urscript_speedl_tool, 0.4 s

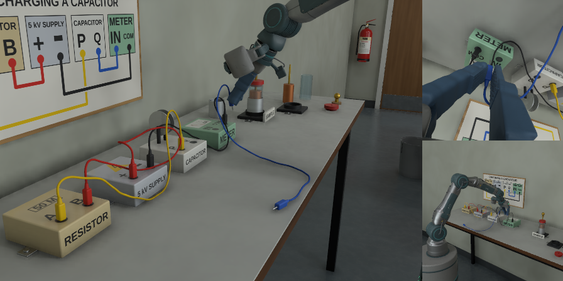R 67 247 1155, -46 86 21, -30 7 -95, 11. Base. Camera 1237, 0 31 95, 100 -1 0

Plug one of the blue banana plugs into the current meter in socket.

speedl(in_tool([-0.024, 0.050, 0.103, -0.05, -0.27, 0.38]), a=5)
rq_move(255)
set_base([0.000, 0.000, 0.000])
